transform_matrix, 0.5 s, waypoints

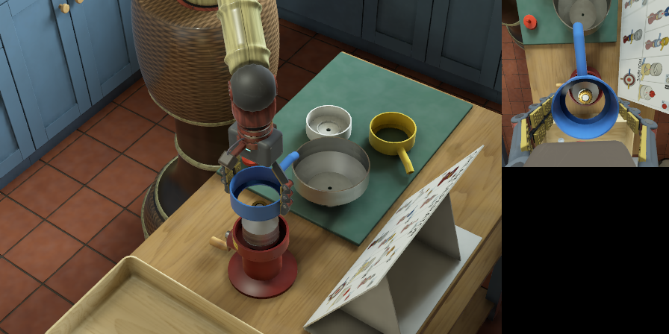R 629 -435 239, 0 1 -100, 99 15 0, 110. Camera 1427 -1200 1444, -51 48 -71, 71 70 -4
matrix: -0.153 0.988 -0.005 0.629 0.988 0.153 0.008 -0.435 0.009 -0.003 -1.000 0.239; gripper: 0.110

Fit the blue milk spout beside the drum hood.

matrix: -0.153 0.988 -0.005 0.629 0.988 0.153 0.009 -0.434 0.010 -0.004 -1.000 0.182; gripper: 0.106
